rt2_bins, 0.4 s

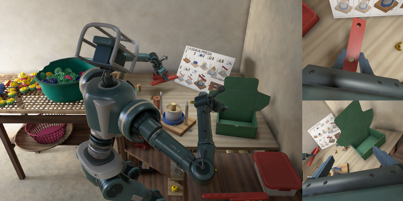R 465 -261 292, 82 33 -48, 21 -94 -28, 110. L 635 357 118, 45 -5 -89, -13 -99 -1, 36. Base. Camera -399 -959 986, 48 70 -53, 81 -58 -4

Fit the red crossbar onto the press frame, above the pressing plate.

0 128 128 128 128 128 128 0 112 60 157 128 129 76 255 128 128 128
